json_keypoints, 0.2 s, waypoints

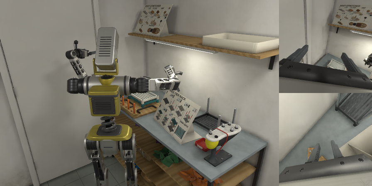R 531 -523 213, 2 -44 -90, -100 -2 -1, 36. L 491 220 575, 90 -43 -7, -43 -90 -7, 110. Base. Camera -1224 -275 914, 92 5 -38, 4 -100 -3
{"right": {"points": [528.6, -470.1, 321.2, 559.3, -522.2, 213.9, 503.1, -523.5, 213.1]}, "left": {"points": [382.5, 271.6, 583.2, 462.6, 161.9, 570.1, 518.8, 278.8, 579.4]}, "base": [0.0, 0.0, 0.000]}

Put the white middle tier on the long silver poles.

{"right": {"points": [566.4, -387.2, 291.3, 608.9, -433.6, 185.4, 554.3, -447.1, 184.4]}, "left": {"points": [382.6, 271.8, 583.2, 462.6, 162.0, 570.1, 518.8, 278.8, 579.4]}}
